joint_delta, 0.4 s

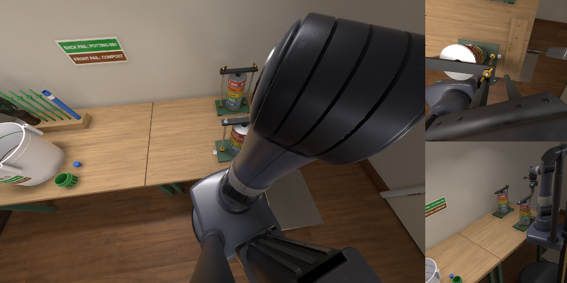R joints 53 3 104 0 72 -62, 246 -241 1117, 1 0 -100, 16 -99 1, 37. Torso joints 547. Base. Head -23 61. Camera 1 127 1555, 45 -19 -87, -38 -92 0

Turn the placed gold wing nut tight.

R417534466497499422501 B500500500
